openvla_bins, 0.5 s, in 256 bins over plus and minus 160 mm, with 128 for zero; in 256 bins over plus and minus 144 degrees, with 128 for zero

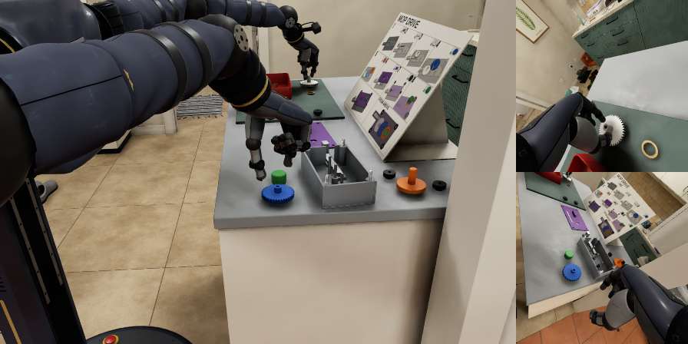R 27 -11 642, 5 89 45, 73 -34 59, 27, tips 15 17 124, 15 75 125, 6 43 74, -10 41 66, -21 39 59. L 176 -337 1429, 4 89 45, -66 36 -65, 11, tips 16 -28 124, 16 -64 125, 6 -43 74, -10 -40 66, -21 -39 60. Base. Camera 1286, -4 -89 -45

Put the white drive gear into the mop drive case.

128 128 128 128 128 128 71 128 128 128 128 128 128 128 128 128 128 128 128 128 128 128 129 133 130 128 128 128 0 127 122 128 128 134 128 128 128 128 128 128 128 128 128 128 128 128 128
